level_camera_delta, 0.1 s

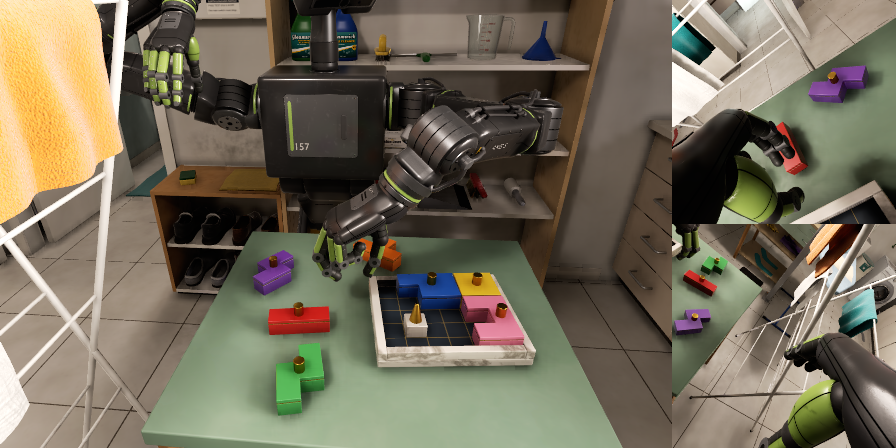R -279 165 837, 0 100 0, -10 0 -100, 96, tips 15 -12 123, 21 106 124, 4 106 125, -13 107 122, -28 104 102. L 17 355 532, -1 100 3, 100 1 1, 30, tips 15 -24 124, 23 -70 126, 6 -69 125, -10 -40 66, -21 -39 59. Base. Camera 446, -1 47 88, 100 2 0

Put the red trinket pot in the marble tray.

R500500500500500500500 L452506488499496500500t500500500i500500500m500500500r500500500l500500500 B500500500
